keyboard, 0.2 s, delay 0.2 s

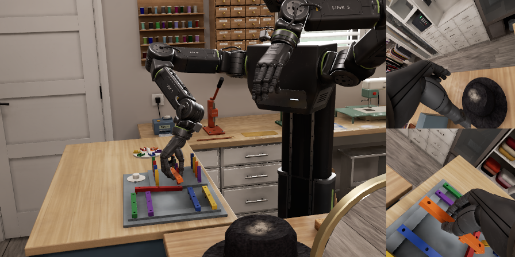R -66 442 1181, 23 97 -12, -94 19 -27, 11, tips 13 29 105, 17 53 107, 3 53 107, -8 34 56, -18 33 50. L 171 159 953, 0 100 0, 64 0 77, 81, tips 13 10 103, 18 -89 104, 3 -90 105, -11 -90 102, -24 -88 86. Base. Camera 557, -1 24 97, 100 4 0

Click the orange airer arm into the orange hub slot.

R> a26 r4 w36 e4 l1 x11
